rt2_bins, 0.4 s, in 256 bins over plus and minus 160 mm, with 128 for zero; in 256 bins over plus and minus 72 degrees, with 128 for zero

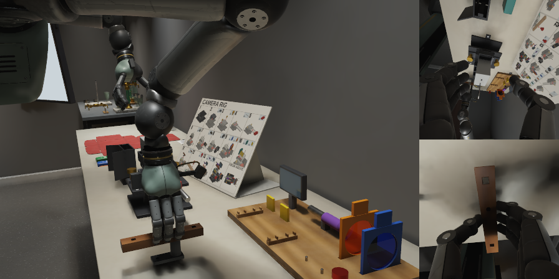R 303 -185 58, 0 -4 -100, -17 -98 4, 19, tips 0 -18 144, 23 18 146, 0 18 146, -23 19 146. L 452 348 273, 0 -48 -88, 100 0 0, 70, tips 0 45 145, 23 -43 146, 0 -43 147, -23 -43 147. Base. Camera 28 -872 406, 48 85 -21, 86 -50 -5

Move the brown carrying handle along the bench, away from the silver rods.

0 127 129 122 128 128 128 247 128 128 128 128 128 128 128 128 128 128 128 128 128 128 128 128 128 128 114 128 128 128 128 128 128 128 128 128 128 128 128 128 128 128
